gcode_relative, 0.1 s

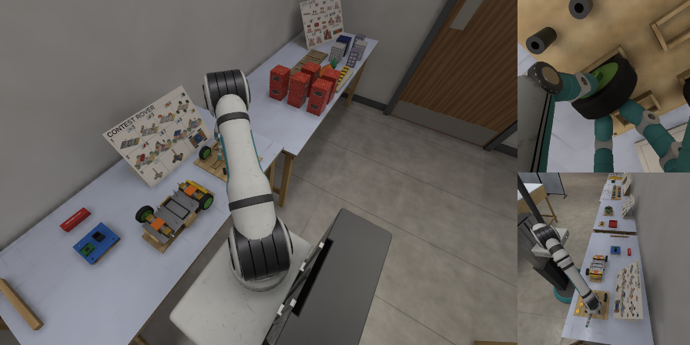R 537 -436 925, -1 0 -100, 100 1 -1, 30, tips 0 -23 146, 113 -37 129, 13 18 146, -14 19 145, -111 -36 130. Base. Camera -17 123 1735, 32 -49 -81, -83 -55 0

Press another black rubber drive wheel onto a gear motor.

G91 G1 X-0.4 Y-0.2 Z-0.5 A0.0 B0.0 C0.0 S26.8
